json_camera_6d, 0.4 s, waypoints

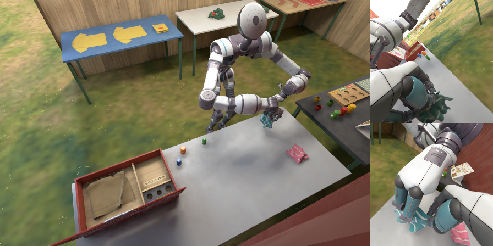R 695 -33 1536, -2 62 78, 94 -24 22, 0, tips 22 51 151, 30 70 154, 6 67 153. L 669 -93 1582, -3 72 70, 95 -20 25, 0, tips 21 -50 152, 30 -70 154, 6 -70 154. Base. Camera 1369, 0 -62 -78
{"right": {"position": [0.695, -0.033, 1.536], "rotation": [-0.326, -0.746, 0.581, 0.945, -0.242, 0.220], "gripper": 0.000, "thumb": [0.022, 0.051, 0.151], "index": [0.030, 0.070, 0.154], "middle": [0.006, 0.067, 0.153]}, "left": {"position": [0.669, -0.093, 1.582], "rotation": [-0.323, -0.666, 0.672, 0.946, -0.202, 0.255], "gripper": 0.000, "thumb": [0.021, -0.050, 0.152], "index": [0.030, -0.070, 0.154], "middle": [0.006, -0.070, 0.154]}, "base": [0.000, 0.000, 0.000]}

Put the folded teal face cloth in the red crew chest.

{"right": {"position": [0.697, -0.039, 1.493], "rotation": [-0.373, -0.730, 0.573, 0.928, -0.274, 0.254], "gripper": 0.000, "thumb": [0.023, 0.061, 0.148], "index": [0.030, 0.062, 0.151], "middle": [0.006, 0.066, 0.152]}, "left": {"position": [0.667, -0.098, 1.538], "rotation": [-0.373, -0.647, 0.665, 0.927, -0.243, 0.285], "gripper": 0.000, "thumb": [0.023, -0.061, 0.148], "index": [0.029, -0.061, 0.151], "middle": [0.006, -0.066, 0.152]}, "base": [0.000, 0.000, 0.000]}
